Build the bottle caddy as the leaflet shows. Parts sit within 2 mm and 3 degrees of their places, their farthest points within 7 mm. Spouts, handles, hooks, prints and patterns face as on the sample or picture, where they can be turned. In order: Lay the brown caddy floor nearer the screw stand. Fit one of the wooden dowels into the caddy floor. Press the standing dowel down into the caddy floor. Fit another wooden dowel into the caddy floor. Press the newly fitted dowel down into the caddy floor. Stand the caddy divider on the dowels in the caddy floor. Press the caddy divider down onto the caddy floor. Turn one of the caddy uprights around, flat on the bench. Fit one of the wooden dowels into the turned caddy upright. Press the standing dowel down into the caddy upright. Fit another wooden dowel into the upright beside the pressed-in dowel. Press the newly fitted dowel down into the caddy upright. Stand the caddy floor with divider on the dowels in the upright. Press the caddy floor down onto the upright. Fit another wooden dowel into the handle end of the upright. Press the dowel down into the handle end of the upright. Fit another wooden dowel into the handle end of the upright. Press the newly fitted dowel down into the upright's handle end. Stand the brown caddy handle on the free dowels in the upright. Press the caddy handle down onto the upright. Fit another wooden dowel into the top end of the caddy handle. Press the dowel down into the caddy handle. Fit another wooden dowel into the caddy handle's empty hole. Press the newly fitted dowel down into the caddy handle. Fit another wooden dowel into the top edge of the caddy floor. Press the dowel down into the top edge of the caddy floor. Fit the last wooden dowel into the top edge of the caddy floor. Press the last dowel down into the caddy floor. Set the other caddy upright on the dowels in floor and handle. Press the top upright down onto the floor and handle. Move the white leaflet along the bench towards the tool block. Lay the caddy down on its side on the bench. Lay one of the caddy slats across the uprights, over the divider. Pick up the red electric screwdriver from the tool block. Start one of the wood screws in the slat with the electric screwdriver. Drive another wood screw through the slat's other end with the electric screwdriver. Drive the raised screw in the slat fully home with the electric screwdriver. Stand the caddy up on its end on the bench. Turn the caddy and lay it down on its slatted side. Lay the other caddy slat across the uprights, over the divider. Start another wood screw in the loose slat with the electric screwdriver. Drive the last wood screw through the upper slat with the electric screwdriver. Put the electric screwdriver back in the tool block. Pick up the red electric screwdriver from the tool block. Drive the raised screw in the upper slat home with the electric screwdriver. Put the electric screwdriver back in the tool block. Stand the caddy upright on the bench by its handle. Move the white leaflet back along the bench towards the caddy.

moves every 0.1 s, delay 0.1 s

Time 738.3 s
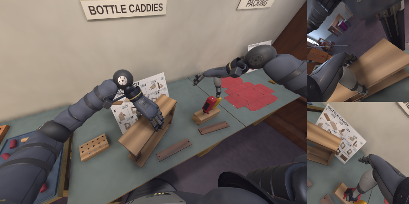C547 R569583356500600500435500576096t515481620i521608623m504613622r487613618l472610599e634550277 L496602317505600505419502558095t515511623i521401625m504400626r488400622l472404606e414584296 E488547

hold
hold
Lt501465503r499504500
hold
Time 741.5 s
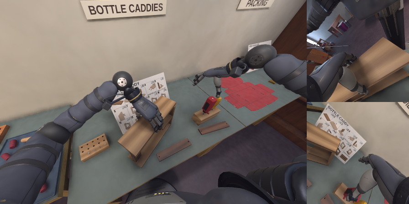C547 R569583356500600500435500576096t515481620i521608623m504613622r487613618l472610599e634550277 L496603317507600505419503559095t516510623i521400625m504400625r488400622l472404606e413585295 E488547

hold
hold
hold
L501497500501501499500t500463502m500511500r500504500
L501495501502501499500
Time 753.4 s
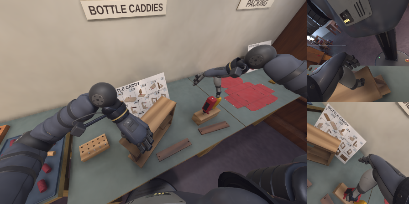C547 R569583356500600500435500576096t515481620i521608623m504613622r487613618l472610599e634550277 L486598291500600500417500555043t515483624i521425625m504424625r488423622l473420609e402587288 E488547

Lt500501500i500498500m500499500
hold
L500500500
L500502500
L500505501
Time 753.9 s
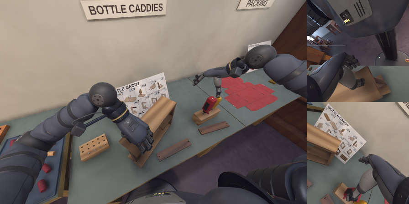C547 R569583356500600500435500576096t515481620i521608623m504613622r487613618l472610599e634550277 L486598291500600500417500555045t515483624i521424625m504423625r488423622l472421609e402587288 E488547

L500507501
L500509501499500500500
L500510500
L500510500
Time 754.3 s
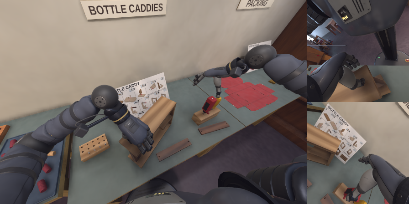C547 R569583356500600500435500576096t515481620i521608623m504613622r487613618l472610599e634550277 L486601291500600500417500555045t515484624i521423625m504423625r488423622l472421609e401588286 E488547

L500511500
L500514500
L500516501
L499519501499501499500t499498501
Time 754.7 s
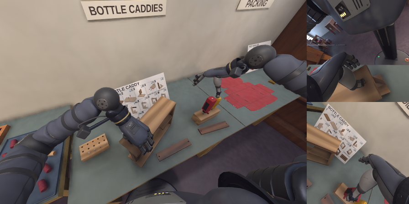C547 R568583356500600500435499576096t515481620i521608623m504613622r487613618l472610599e634550278 L487603292499600501416498555047t516485624i521423625m504423625r488423622l472421609e401589287 E488547

L499520501
L499521501
L498521502t498497501
L498521502
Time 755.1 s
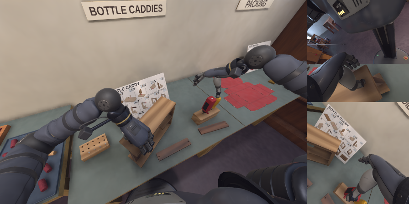C547 R568583356499600501435499576096t515481620i521608623m504613622r487613618l472610599e634550278 L486603292496600503417495555047t516485624i521423625m504423625r488423622l472421609e402589288 E488547

Lt498496502
Lt498495502
hold
hold
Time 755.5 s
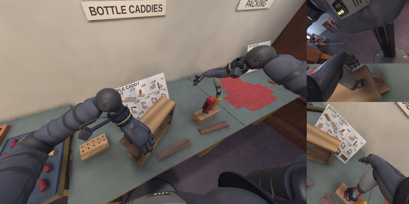C547 R568583356499600501435499576096t515481620i521608623m504613622r487613618l472610599e634550278 L486603292496600504417494555047t515485624i521423625m504423625r488423622l472421609e402588288 E488547

R494502504t500505503i500495502m500496503r500496502l500493505 L498518503t499494501
R487504505499499499500t500512505i500486502m500488503r500489504l500487508 L498515503
R476507505499497499500t500513504m500487503r500489503 L498507503t499493501
R466509506500495500500t500513502i501488500m500488501r500490502 L498499503496499495500
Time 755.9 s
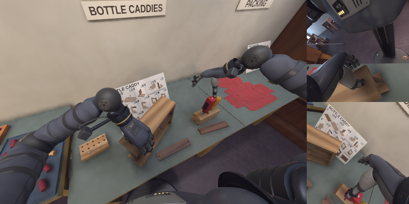C547 R564585356500600500434500575093t515491624i520595626m504602625r487604621l472599605e633550282 L486603291496600503417495556045t515484625i521423625m504423625r488423622l472421609e402588288 E488547

R457511505500494500500i501490499m500487500r500487500l501491504 L497490502496497496500
R452512504500493500500t500502500i500489500m500488500r500488500l501491503 L496481502497494497500
R450511503500493500500t500505500i500488500m500488500r500488500l501490502 L491480503498489498500t500503499
R449511503500493500500t500512500i500494500m500488500r500488500l500489501 L485484505498485499500t501504499
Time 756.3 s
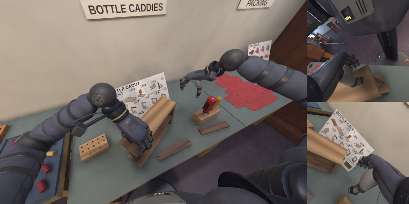C547 R544589358500600500426500568072t515498624i521582625m504588625r487589622l473588609e626551295 L484597292499600499412500547041t514479625i521423625m504423625r488423622l472421609e399586286 E488547

R448511503500493500500i500495500m500489500r500488500l500495500 L478489508498483500500t501504499
R449510504500494500500t500511500m500495500r500495500l500496500 L472492510499482500500
R456510503500494500500t499500500i500499500m500499500r500496500l500498500e474499529 L468495511499481500500
R464510502500495500500t500509500i500494500m500497500e477498523 L465496512499481501500
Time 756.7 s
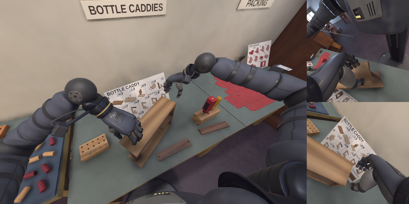C547 R523594359501600499420501560052t515511625i521577625m504578625r487579622l473581609e614552310 L474593296500600497403501522044t515483624i521423625m504423625r488423622l472421609e388583277 E488547

R476508501501496501500t500502500i500499500m500498500e485500514 L463497512499481501500
R487507501t500505500 L463497512499481501500
R495504501t500502500 L464496512500482501500
L464496512500482501500
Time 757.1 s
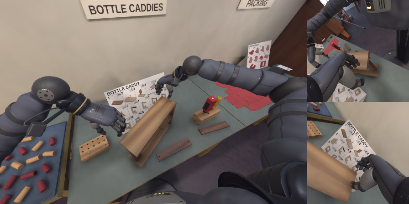C547 R516596360500600500418500557046t515515625i521576625m504576625r487578622l473580609e609552314 L458591301500600496400500495045t515483624i521423625m504423625r488423622l472421609e377579264 E488547

L464496511500481501500
L464496510500481502500
L464496510500481502500
L465496510501482502500
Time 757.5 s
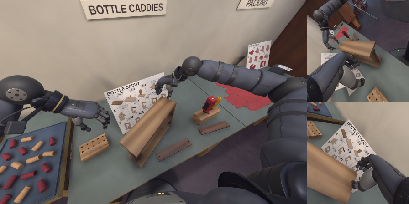C547 R516597360500600500418500557045t515516625i521576625m504576625r487578622l473580609e609552314 L442589306500600496406498467045t515483624i521423625m504423625r488423622l472421609e370574251 E488547

L465496510501482501500
L466497509500481501500
R500500499 L466497508500481502500
L466497508501481502500
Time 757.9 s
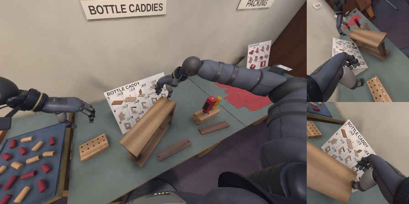C547 R516597360500600500418500558045t515516625i521576625m504576625r487578622l473580609e609552314 L427587310499600496418497442045t515483624i521423625m504423625r488423622l472421609e366568239 E488547

L466496508501481501500
L466496508501481501500
L466496508501482501500
L467497507502482500500
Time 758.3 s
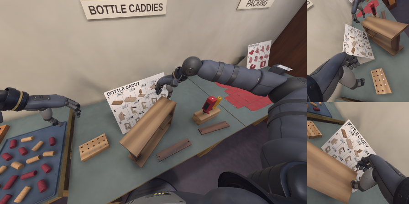C547 R516597360500600500418500558045t515516625i521576625m504576625r487578622l473580609e609552314 L412586313499600497438497422045t515483624i521423625m504423625r488423622l472421609e364562230 E488547

L467497507502481500500
L467497506501481500500
L470496506501483500500
L474497505501486500500
